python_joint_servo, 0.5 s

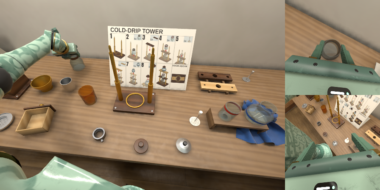R joints 84 67 -31 127 -86 98 -36, 361 -186 1222, 19 72 -67, 97 -26 0, 110. L joints 65 58 -56 52 -137 53 13, 631 641 894, 57 32 -76, 49 -87 1, 48. Torso joints 301. Base. Camera 152 26 1331, 59 22 -78, 35 -94 0
right.servo_j([1.474, 1.172, -0.544, 2.218, -1.509, 1.702, -0.630])
right.gripper.move(0.110)
left.servo_j([1.139, 1.019, -0.975, 0.904, -2.389, 0.919, 0.225])
left.gripper.move(0.048)
torso.move(0.301)
base.move(0.000, 0.000, 0.000)

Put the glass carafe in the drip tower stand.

left.servo_j([1.168, 1.089, -0.984, 1.028, -2.408, 1.004, 0.236])
left.gripper.move(0.038)
